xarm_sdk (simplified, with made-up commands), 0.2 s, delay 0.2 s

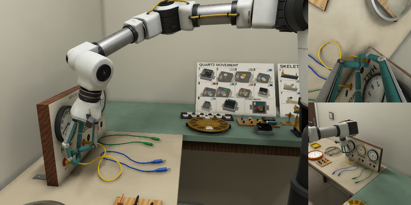R 658 -99 61, 27 -3 -96, 95 -13 27, 15, tips 0 28 181, 6 -3 198, -6 -3 198. Camera 405 567 433, 3 -96 -27, -100 -3 0
arm.set_servo_cartesian([658.4, -98.8, 61.4, 164.3, -0.5, 82.7])
arm.set_gripper_position(73)
arm.move_thumb(0.0, 27.8, 180.8)
arm.move_index(5.8, -3.4, 198.0)
arm.move_middle(-6.3, -3.4, 198.4)

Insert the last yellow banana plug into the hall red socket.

arm.set_servo_cartesian([657.9, -99.0, 62.1, 164.2, -0.4, 82.6])
arm.set_gripper_position(109)
arm.move_thumb(0.0, 28.1, 181.0)
arm.move_index(-0.7, -0.4, 193.1)
arm.move_middle(0.7, 0.6, 193.3)
